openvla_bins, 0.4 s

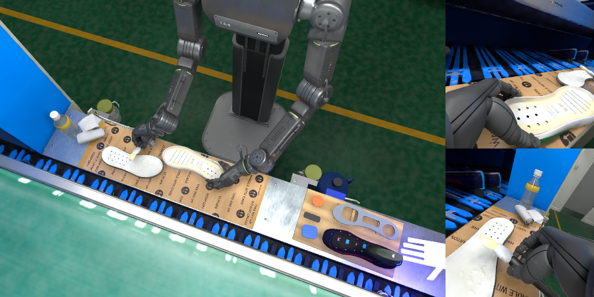R -318 -13 1306, -16 63 76, -90 -41 15, 8, tips 15 26 105, 19 48 105, 3 45 105, -10 44 101, -23 42 92. L -32 90 1280, -64 -12 75, 51 -80 30, 71, tips 13 3 104, 18 -80 105, 4 -81 105, -10 -81 102, -23 -79 90. Base. Camera 1252, -2 -36 -93

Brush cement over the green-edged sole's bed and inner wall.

129 133 142 127 129 129 0 128 115 133 129 137 132 127 132 130 128 128 128 128 128 128 128 128 128 128 128 128 175 128 123 128 128 130 128 128 130 129 128 128 128 128 128 128 128 128 128
